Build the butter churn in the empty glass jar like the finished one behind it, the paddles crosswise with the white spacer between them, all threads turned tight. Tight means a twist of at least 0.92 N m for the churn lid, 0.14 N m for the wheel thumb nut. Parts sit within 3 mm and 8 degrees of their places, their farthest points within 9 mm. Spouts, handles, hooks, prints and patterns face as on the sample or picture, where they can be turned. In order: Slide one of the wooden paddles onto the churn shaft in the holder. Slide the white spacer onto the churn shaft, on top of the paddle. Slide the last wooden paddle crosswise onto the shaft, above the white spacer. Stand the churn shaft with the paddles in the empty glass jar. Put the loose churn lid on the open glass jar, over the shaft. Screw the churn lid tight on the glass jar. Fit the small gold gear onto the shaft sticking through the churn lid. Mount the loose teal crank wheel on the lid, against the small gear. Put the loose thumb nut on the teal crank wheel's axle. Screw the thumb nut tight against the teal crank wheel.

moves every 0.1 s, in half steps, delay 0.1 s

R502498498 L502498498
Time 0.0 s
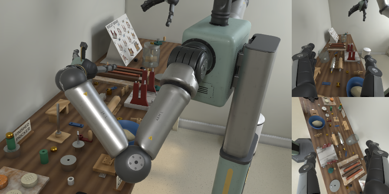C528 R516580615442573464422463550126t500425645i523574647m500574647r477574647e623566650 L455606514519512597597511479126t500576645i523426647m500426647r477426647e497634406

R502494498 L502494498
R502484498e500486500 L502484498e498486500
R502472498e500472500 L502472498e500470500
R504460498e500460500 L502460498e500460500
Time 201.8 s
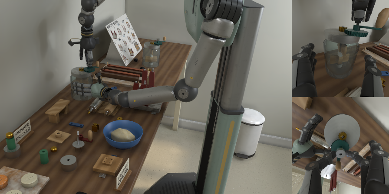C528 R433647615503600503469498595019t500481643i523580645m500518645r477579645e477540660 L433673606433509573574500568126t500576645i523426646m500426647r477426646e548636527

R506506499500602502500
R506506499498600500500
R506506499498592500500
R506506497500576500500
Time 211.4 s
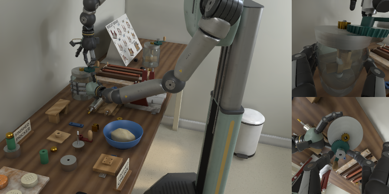C528 R433648616501600500437501578033t500474645i523602629m500524647r477602629e477537663 L425676615433509573574500568114t500567646i523436647m500435647r477435647e536631535

hold
hold
hold
R504500500t500504500m500496500
R506500501t500506500m500494500
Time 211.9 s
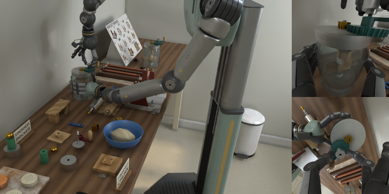C528 R433647616501600500423501564033t500474645i523602629m500524647r477602629e478536662 L425676615433509573574500568114t500567646i523436647m500435647r477435647e536631535

hold
Rt500506500m500494500
Rt500504499m500493498
R502498500500504502500t500512495i500497503m500481492r500495504
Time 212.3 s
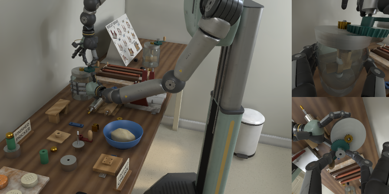C528 R433648616501600500423501564024t500479645i523602629m500520647r477602629e478536662 L425676615433509573574500568114t500567646i523436647m500435647r477435647e536631535

R502500500500530502500t500519491i500494505m500471485r500494505
R502500498500560500500t500517493i500494505m500474488r500494505
R502500498500582500500t500517493i500494505m500474489r500494505
R504500498500592502500t500518492i500494505m500472487r500494505
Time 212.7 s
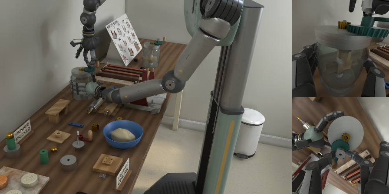C528 R433648616500600500447500585020t500481644i523597634m500518646r477597634e478538663 L425676615433509573574500568114t500567646i523436647m500435647r477435647e536631535

R504500498500594502500t500519492i500493505r500493505
R504500498500598500500i500493505r500493504
R504500500500596500500i500493504r500493504
R504500500500596502500i500493504m500471487r500493504e499522506
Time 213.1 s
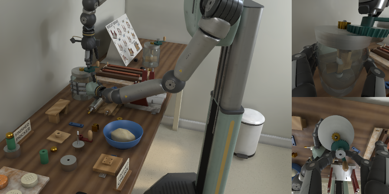C528 R433648616500600500507500600019t500481644i523591638m500518646r477590639e477543666 L425677615433509573574500568114t500567646i523436647m500435647r477435647e536631535

R504500498500588502500i500494504r500493504
R504500498500572500500i500494503r500493504
R504500498500542500500
Ri500498501m500472487r500496502
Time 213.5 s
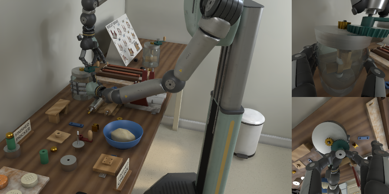C528 R433648616500600500569500572019t500481644i523583643m500518646r477581644e478548667 L425676615433509573574500568114t500567646i523436647m500436647r477436647e536630535

Ri500497501
hold
Rt500514495i500498501m500479491
Rt500505499i500501499m500492498r500501500
Rt500499500i500503499m500500501
Ri500502499m500501500
Rt500499500
Rm500501499
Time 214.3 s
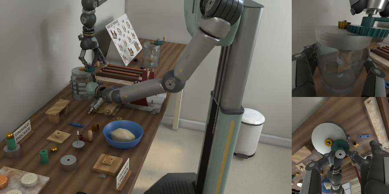C528 R433648616500600500571500571023t500479645i523581644m500519647r477580645e478548668 L425677615433509573574500568114t500567646i523436647m500436647r477436647e535630535

Rt500498500m500503500
Rt500497500m500504500
Rt500496499m500503500
Rt500498499
